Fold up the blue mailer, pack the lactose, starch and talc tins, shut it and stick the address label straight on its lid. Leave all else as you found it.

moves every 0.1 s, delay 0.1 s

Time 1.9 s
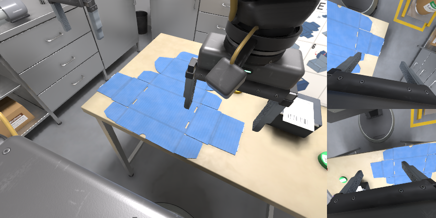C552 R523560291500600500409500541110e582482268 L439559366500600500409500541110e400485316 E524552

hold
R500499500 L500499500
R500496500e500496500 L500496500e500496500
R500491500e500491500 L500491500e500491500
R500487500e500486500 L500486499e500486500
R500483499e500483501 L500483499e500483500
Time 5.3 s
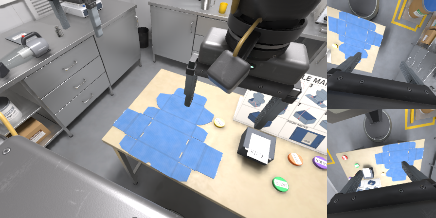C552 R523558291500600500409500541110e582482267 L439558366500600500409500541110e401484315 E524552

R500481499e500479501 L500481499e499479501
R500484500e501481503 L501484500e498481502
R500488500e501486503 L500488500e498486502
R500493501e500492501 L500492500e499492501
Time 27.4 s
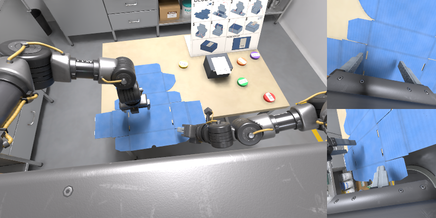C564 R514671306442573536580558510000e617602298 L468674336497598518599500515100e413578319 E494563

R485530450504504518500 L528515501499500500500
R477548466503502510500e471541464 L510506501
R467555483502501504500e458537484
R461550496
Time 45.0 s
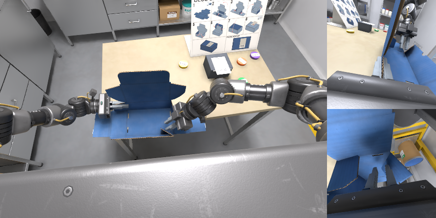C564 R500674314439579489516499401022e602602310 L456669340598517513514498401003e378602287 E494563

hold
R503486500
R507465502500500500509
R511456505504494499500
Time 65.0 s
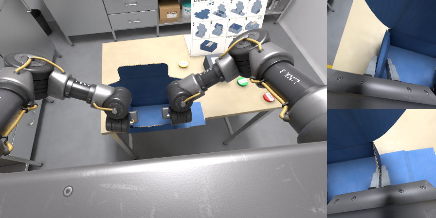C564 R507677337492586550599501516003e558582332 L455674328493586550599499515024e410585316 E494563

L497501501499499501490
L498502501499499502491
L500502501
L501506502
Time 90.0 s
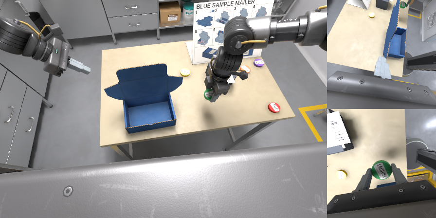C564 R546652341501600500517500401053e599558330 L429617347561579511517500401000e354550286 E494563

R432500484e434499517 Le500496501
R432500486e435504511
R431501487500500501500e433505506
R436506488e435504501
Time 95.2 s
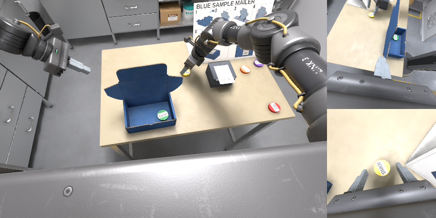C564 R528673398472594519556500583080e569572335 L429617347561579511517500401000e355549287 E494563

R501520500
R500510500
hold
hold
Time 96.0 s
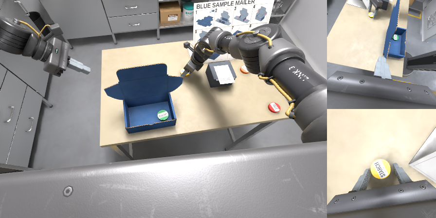C564 R529680398472594520557500582058e564579333 L429617347561579511517500401000e354549287 E494563

R500500500
hold
R500500500500500500492
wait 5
R501478499
R501458495500498500500
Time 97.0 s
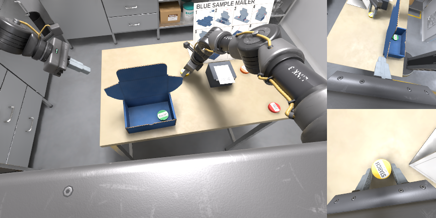C564 R529680398472594520557500582054e564580333 L429617347561579511517500401000e355549287 E494563

R503451480500492500500
R505461460499485500500e546454502
R508471446499480500500e548460495
R509479436499476500500
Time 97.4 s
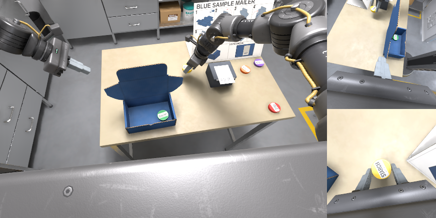C564 R530664390471594517548499588054e580563335 L429617347561579511517500401000e355549286 E494563

R509485433499474500500
R508487433499474501500e538486487
R507487432499475500500e534492487
R503487433499476500500e524490490
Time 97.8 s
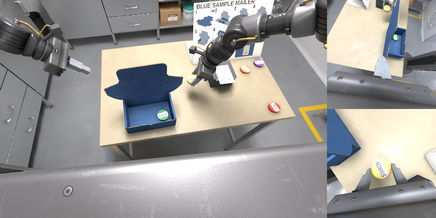C564 R533657364467594506515499599054e597552331 L429617347561579511517500401000e354549287 E494563

R486488440499478500500e503490499
R466490449499482500500
R447496464499490500500
R436498478499496500500
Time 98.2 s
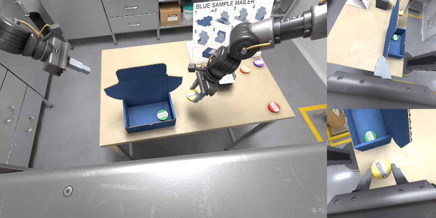C564 R528652340466594496485499599054e599549331 L429617347561579511517501401000e354549287 E494563

R433500486
R432500488
R434500487e437504509
R433500487
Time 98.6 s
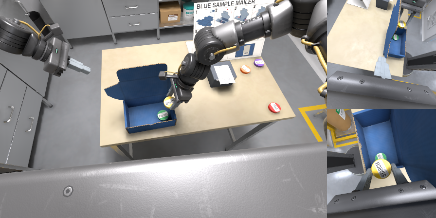C564 R502652332467594493482500598054e577553337 L429617347561579511517500401000e355549286 E494563

R433503488
R437510488
R453525491
R469539495
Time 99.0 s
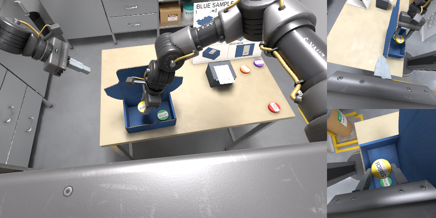C564 R474654327467594493482501598054e551556337 L429617347561579511517500401000e355549287 E494563

R487549498
R498551500
R503543501
R502529501
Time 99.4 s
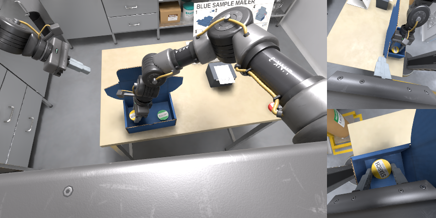C564 R465672326467594493482501598054e540571333 L429617347561579511517500401000e355549287 E494563

R501515500
R501505500501500500516
hold
R502501500
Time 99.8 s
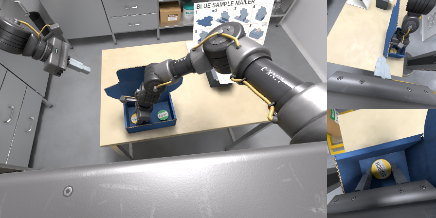C564 R466679326466594494482500598054e539577331 L429617347561579511517500401000e355549287 E494563

hold
hold
hold
R500475500
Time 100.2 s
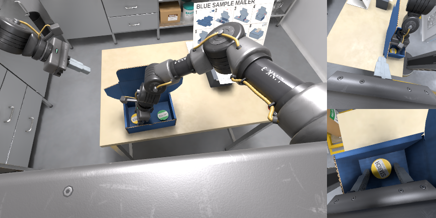C564 R466680326466594494482500598070e539577331 L429617347561579511517500401000e355549286 E494563

R501450500500500500510
R505439501500501499500e509453513
R514444500499502498500e512454511
R534459503500506495500
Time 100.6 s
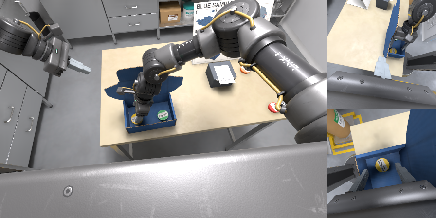C564 R467661326467594495483499598080e542566335 L429617347561579511517500401000e355549287 E494563

R555476506500509491500
R568488508500511489500
R573493508500512489500
R572496507500514489500
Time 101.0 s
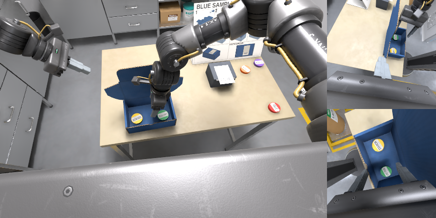C564 R490652328478598499496500600080e555552338 L429617347561579511517500401000e355549287 E494563

R572496507499517489500e540485500
R572498506498525491500e545488497
R572500506498535493500e552493493 Le500499500
R573502505497543495500e557499489
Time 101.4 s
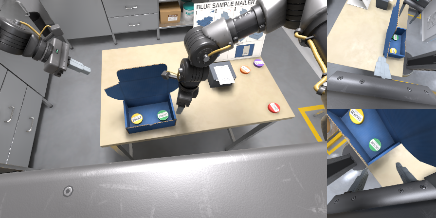C564 R519651331491600502525501597080e573547338 L429618347561579511517500401000e355549287 E494563

R573502506497548497500e561499484
R571503505497550497500
R571504505498551497500
R571505505498551498500
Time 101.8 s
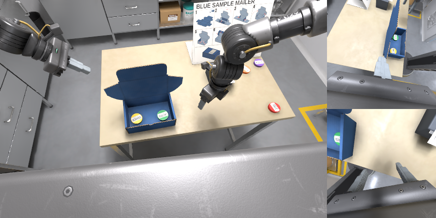C564 R548651333497600501581502558080e597546331 L429617347561579511517500401000e354549286 E494563

R570505505498550499500
R571507506499550499500e556511460
R570508506499549499500
R571510506499550499500
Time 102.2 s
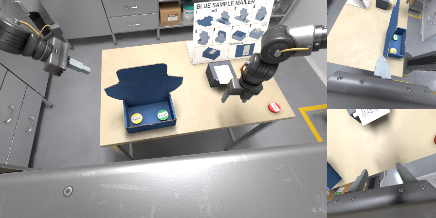C564 R577654335499600501599501490080e621549317 L429617347561579511517500401000e354549287 E494563

R569510507500549499500
R569510507500549499500
R564509506500545500500
R541506504501529500500e512501484
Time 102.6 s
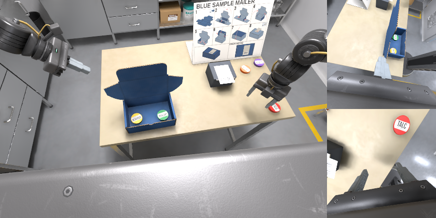C564 R606658338500600500569500427080e636553301 L429617347561579511517500401000e354549287 E494563

R516502502501512500500
R501499501
hold
hold
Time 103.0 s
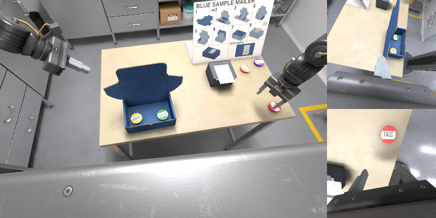C564 R614658339500600500554501416080e640552297 L429616347561579511517500401000e354548286 E494563

hold
R528506503500518500500
R554513506500534500500
R562522506500531500500
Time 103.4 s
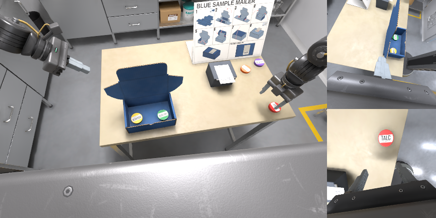C564 R617659339500600500547500412080e641553296 L429616347561579511517500401000e355548287 E494563

R553527506500517500500
R531519504500507499500
R511508502
hold
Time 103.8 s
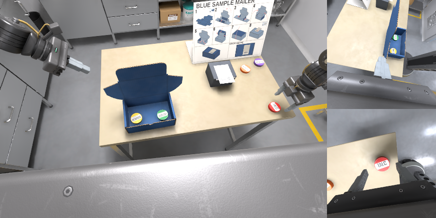C564 R638668341500600500518500402080e640558294 L429616347561579511517500401000e354548286 E494563

R499499499
hold
hold
hold
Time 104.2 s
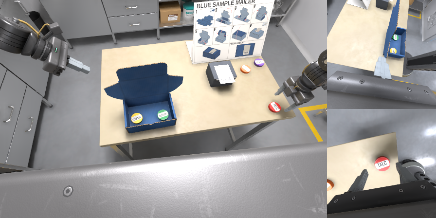C564 R638668341501600500518500402080e641558295 L429616347561579511517500401000e355548287 E494563

R501501500
hold
hold
hold
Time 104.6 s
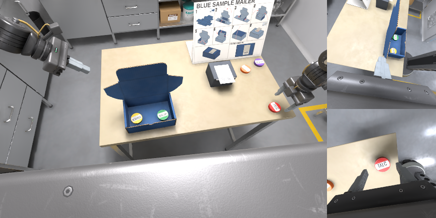C564 R638669341501600500518500402080e641559294 L429616347561579511517500401000e354548286 E494563

hold
R498514499
R497526498
R498530498e490515510
R499524499
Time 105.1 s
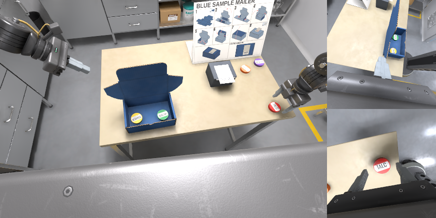C564 R638674341501600500518500402080e639562296 L429616347561579511517500401000e354548287 E494563

R500514499
R500505500
hold
R499499500500500500467
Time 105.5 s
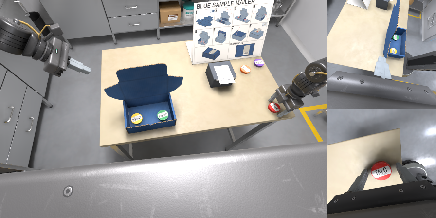C564 R638681340501600500518500402080e637566298 L429617347561579511517500401000e354549286 E494563

hold
R500500500
hold
hold
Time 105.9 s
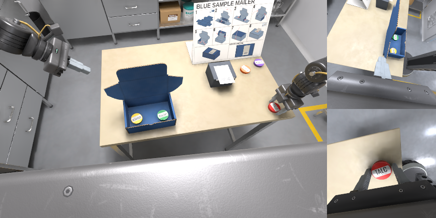C564 R637681341501600500518500402060e637566298 L429617347561579511517500401000e354549287 E494563

hold
R500500500500500500492
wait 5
R499499500
hold
hold
hold
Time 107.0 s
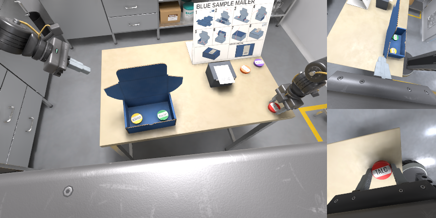C564 R637681341501600500518500402053e637566298 L429617347561579511517500401000e354549287 E494563

R500478500
R496457499
R479452499
R459462497
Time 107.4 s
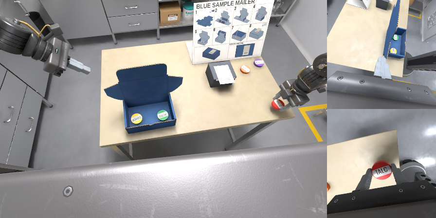C564 R636670340501600501518500402053e640561295 L429617347561579511517500401000e354549286 E494563

R443475498
R435485499e489494517
R430491500e482497526
R430493498e478500529
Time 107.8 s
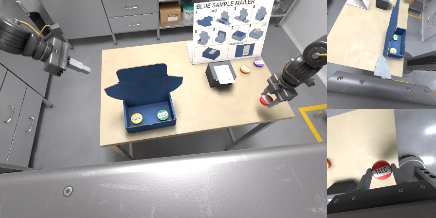C564 R612661340501600501518500402053e639556297 L429617347561579511517500401000e354549287 E494563

R431492497e474502531
R431491498500500501500e470500533
R431492498e464502535
R431492498e458503536
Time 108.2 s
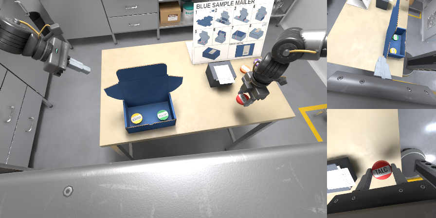C564 R584657340501600501518500402053e629555310 L429617347561579511517500401000e354549287 E494563

R430492498e453502536
R431493498e450501534
R431492497e444501532
R431493496e442502528
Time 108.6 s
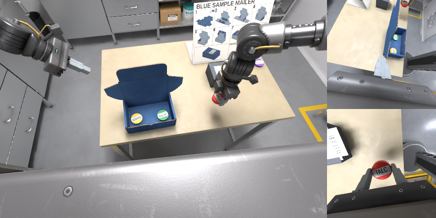C564 R555654339500600500518500402053e610556324 L429617347561579511517500401000e354549286 E494563

R431494494e439502524
R432497491e438505519
R432498490e434504515
R432499488e431497511
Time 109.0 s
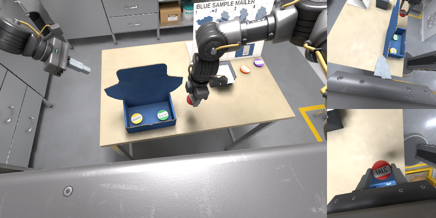C564 R527653336500600500518500402053e585558335 L429617347561579511517500401000e355549287 E494563

R432499487e430494506
R432500487e432498500
R432502487e432505494
R436507487e438508490
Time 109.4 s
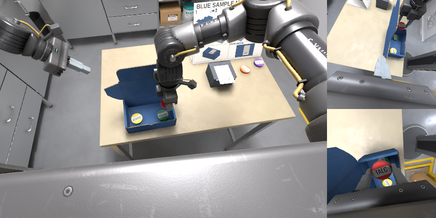C564 R499652331501600500518500402053e556557338 L429617347561579511517500401000e355549287 E494563

R454523491
R475541495
R492551499
R500553500
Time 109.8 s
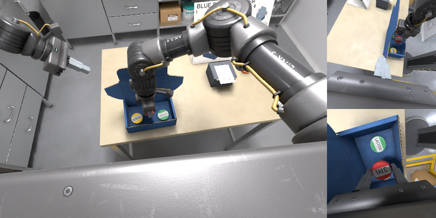C564 R482664328501600500518500402053e536564334 L429617347561579511517500401000e355548287 E494563

R503543501
R503530501
R502515500
R501506500500500500517
